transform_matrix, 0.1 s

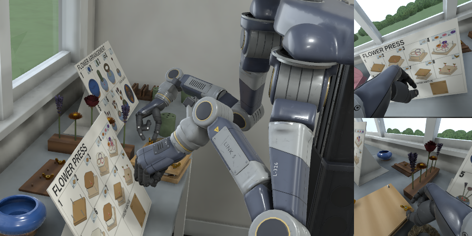R 376 -385 68, -13 55 -83, 98 22 0, 11, tips 15 28 124, 15 66 125, 7 42 72, -10 41 65, -21 39 59. L 360 113 176, 4 -25 -97, -98 -17 0, 0, tips 14 -38 125, 16 -55 126, 6 -43 74, -10 -40 66, -22 -39 60. Base. Camera 355 1092 730, -4 -93 -37, -100 1 9
right matrix: -0.178 0.976 -0.125 0.376 0.807 0.218 0.548 -0.385 0.562 -0.003 -0.827 0.068; gripper: 0.011; thumb: 0.015 0.028 0.124; index: 0.015 0.066 0.125; middle: 0.007 0.042 0.072; ring: -0.010 0.041 0.065; little: -0.021 0.039 0.059
left matrix: 0.169 -0.985 0.044 0.360 -0.952 -0.174 -0.254 0.113 0.257 0.001 -0.966 0.176; gripper: 0.000; thumb: 0.014 -0.038 0.125; index: 0.016 -0.055 0.126; middle: 0.006 -0.043 0.074; ring: -0.010 -0.040 0.066; little: -0.022 -0.039 0.060
base: 0.000 0.000 0.000

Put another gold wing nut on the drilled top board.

right matrix: -0.179 0.976 -0.125 0.376 0.807 0.218 0.548 -0.385 0.562 -0.003 -0.827 0.077; thumb: 0.015 0.029 0.124; middle: 0.007 0.043 0.074; ring: -0.010 0.040 0.066; little: -0.021 0.039 0.058
left matrix: 0.169 -0.985 0.044 0.359 -0.951 -0.174 -0.254 0.113 0.258 0.001 -0.966 0.176; thumb: 0.015 -0.038 0.125; index: 0.015 -0.055 0.126; little: -0.021 -0.039 0.060
